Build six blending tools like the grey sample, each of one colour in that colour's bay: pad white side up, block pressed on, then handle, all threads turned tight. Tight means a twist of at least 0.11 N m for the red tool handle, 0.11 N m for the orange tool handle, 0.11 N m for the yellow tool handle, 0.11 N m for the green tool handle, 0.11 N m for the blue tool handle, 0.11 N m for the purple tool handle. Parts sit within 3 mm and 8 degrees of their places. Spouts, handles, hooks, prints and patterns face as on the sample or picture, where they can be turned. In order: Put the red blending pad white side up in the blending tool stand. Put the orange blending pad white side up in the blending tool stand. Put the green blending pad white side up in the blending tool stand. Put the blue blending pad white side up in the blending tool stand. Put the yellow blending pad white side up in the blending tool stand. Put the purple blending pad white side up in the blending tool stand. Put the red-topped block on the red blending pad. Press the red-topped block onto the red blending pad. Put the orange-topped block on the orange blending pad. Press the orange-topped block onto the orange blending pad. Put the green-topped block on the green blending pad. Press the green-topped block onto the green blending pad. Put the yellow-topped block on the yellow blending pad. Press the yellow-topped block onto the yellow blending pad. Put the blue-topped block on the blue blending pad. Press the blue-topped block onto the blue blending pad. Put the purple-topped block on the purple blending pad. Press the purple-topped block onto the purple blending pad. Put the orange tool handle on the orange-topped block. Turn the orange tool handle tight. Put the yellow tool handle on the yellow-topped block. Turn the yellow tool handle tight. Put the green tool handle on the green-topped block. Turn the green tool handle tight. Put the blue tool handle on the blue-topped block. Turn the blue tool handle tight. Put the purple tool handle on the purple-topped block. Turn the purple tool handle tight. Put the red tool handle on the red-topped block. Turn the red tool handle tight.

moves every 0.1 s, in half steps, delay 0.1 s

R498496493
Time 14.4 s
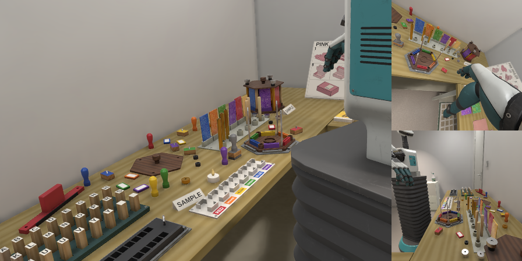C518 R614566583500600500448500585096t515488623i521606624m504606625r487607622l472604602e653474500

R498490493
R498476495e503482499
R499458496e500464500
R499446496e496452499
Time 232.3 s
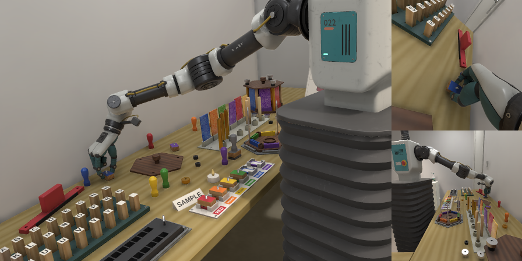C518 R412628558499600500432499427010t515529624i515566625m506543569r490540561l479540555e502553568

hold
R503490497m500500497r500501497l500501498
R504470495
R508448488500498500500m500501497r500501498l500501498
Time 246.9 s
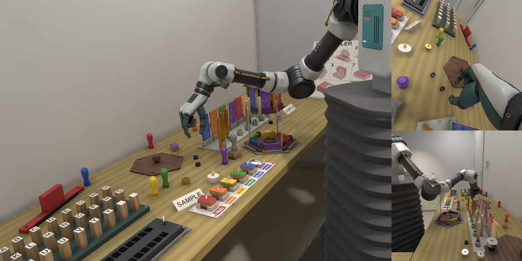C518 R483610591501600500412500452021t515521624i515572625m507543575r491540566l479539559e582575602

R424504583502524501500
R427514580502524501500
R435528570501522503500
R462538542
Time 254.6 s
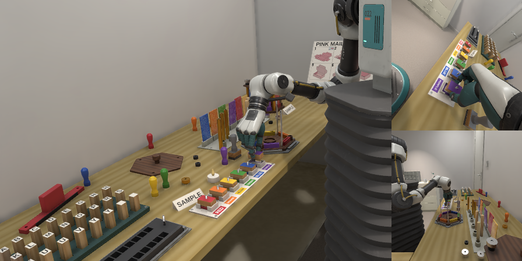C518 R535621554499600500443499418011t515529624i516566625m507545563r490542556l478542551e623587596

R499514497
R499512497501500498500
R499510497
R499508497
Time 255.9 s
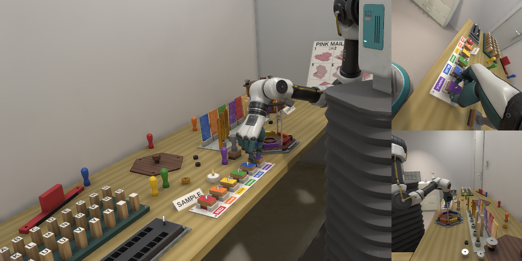C518 R535625554500600500442500419015t515527624i515569625m507545563r490542556l478542551e623589593

R499484497t500494500m500499506r500497503l501498505
R499482497500498500500t500496500i500502500r500499506l500499503
R499482497m499500506l501498505
Rm499500506r500499503l500499504
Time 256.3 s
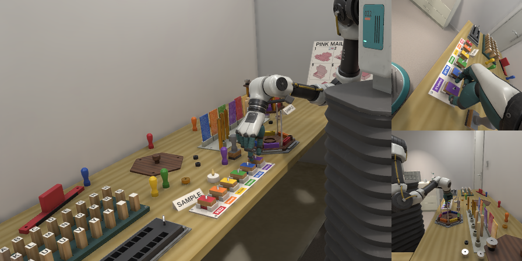C518 R535622554500600500443500418022t515521624i515573625m507544569r490540561l478540555e622588594

Rr500500502
Rm500500502r500500502l500500502
Rm500500501r500500502
Rt500506500i499495500m500500501r500500503l501500501
Rt500512500i500489500
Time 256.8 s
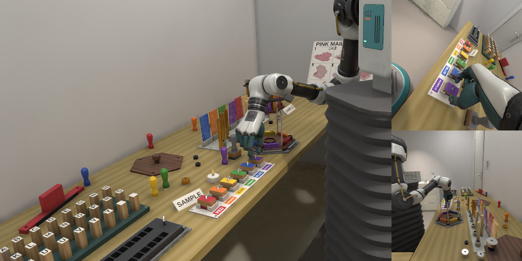C518 R535621554500600500443500418022t515521624i515573625m506544573r490540564l478539559e622588595

Ri500488500
Rt500501500i500497500
Rt501507498i501492498m500500499r500501498l500500499
Rt500503500i500497500m500500501r500501500l500499500
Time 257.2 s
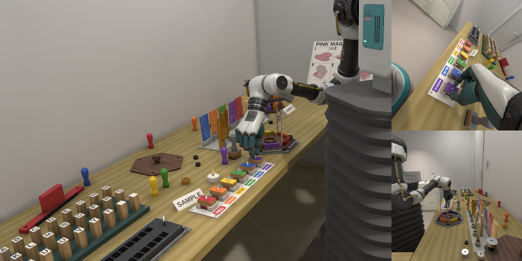C518 R535621554500600500443500418007t515531624i515562626m506544574r490540566l479539559e622588595

Rt500502500
Ri500502501m500500501r500500501l500500501
Rt500506499i501493498m500500499r500500499l500500499
R501504498t500501500i500499500m500500499r500499500l500501500
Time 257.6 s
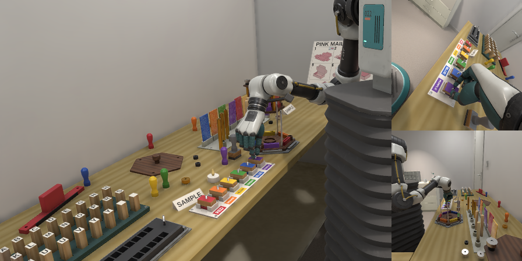C518 R535621554500600500443500418002t515534624i516558625m506544574r490541566l479539559e622588595

R501510498t501505499i501493498m500500499r500500499l500500499
R499512497t500498501i500503501m500500501r500500501l500500501
R501518498i499504501
R501524498i499506501
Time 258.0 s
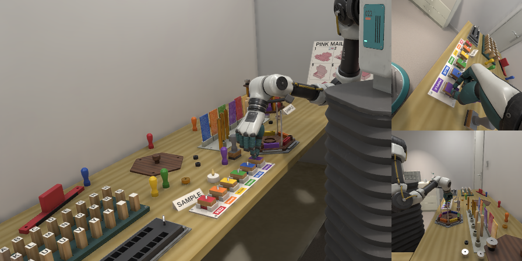C518 R535622554499600500443500418000t515536624i517555624m506544575r490540566l478539560e622588594

R501528498t500498501
R500530500i499506502
R500532500t500499501m500500499
Rt500504499i500498499m500500498r500500499l501500499
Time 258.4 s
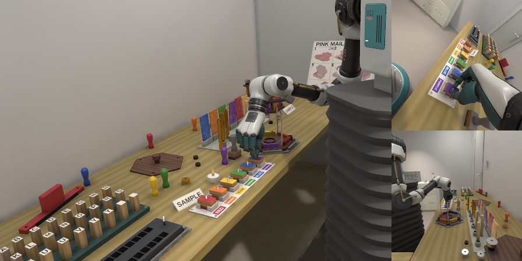C518 R535622553499600501443500418000t515535624i516556625m506544575r490540566l478539560e622589593

Rt501510497i501493497m500500497r500500497l501500497
Ri501494498m500500497
Rt501510497i501494498m500500497r500500497l501500497
Rt501514496i501490496m500500497r500500497l501500497
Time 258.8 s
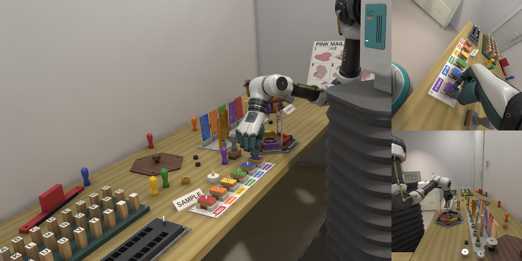C518 R535622554499600501443500418000t515537623i517554624m506544571r490540563l479539557e622589593

R501530498m500500497r500500497
R501528498t501510497i501493497
R501514498t500503499i500498499m500500501r500500501l500500501
R501500498t500499500i500501500
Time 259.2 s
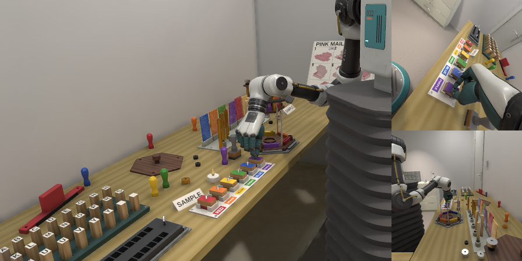C518 R535622554500600501443501418000t515537623i517554623m506544569r491540561l479539555e622589593

R501486498t500496500i500504500
R501474498t500495500r500500501
R501470496t500497500
R501476496t500497501i499504501m500500502r500500502l500500502
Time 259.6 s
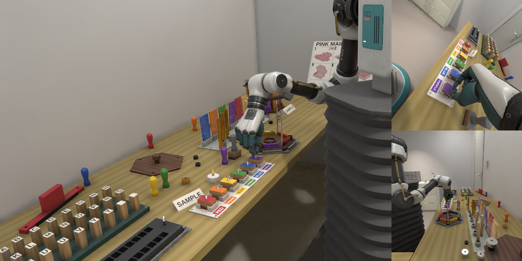C518 R535618554500600500443500418003t515533623i517557623m506544570r491540563l479539556e621587596

R501486496t500497501i499505502
Ri499505502m500500502r500500502
R499498497i499504501r499500502l500500502
Rm500500501
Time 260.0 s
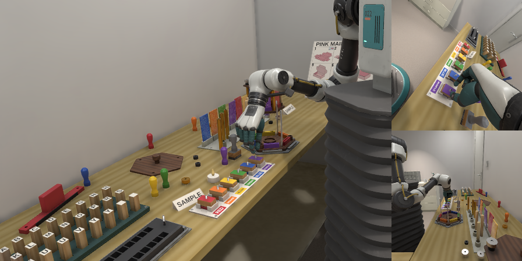C518 R535617554500600500443500418008t515530624i516562625m506544573r491540565l479539558e621587597

hold
Rt500495502i500507502m500499505
Rt499482503i501519503m499503522
Rt500469501i503530501m498526543
Rt500465498i507533497m498548545
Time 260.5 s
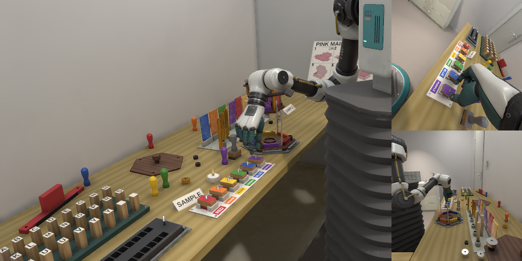C518 R535617554500600500443500418026t515519627i516577628m506544588r490540566l479539559e621587597

Rt501474496i506524496m501556527
Ri505512497m502535507
Rm502519500
hold
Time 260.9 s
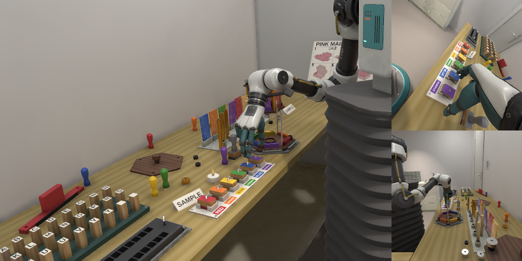C518 R535617554500600500443500418096t515489623i522605624m506599625r490540566l479539559e621587597

hold
hold
hold
R481480517500506500500t500511502i500492502m500494500
R459462536500514500500t499517502i500484501m500488500
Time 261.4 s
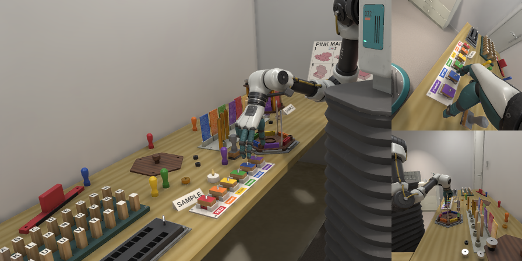C518 R535617554500600500443500418096t516488623i523605624m506606625r490540566l479539559e620585600

R442448556500522500500t499516501m500488500
R435444564500526500500t500511500i500490500m500488500
R432442571500526500500t500510500i500489500m500488500
R433444576500528500500t500513500i500488500m500488500
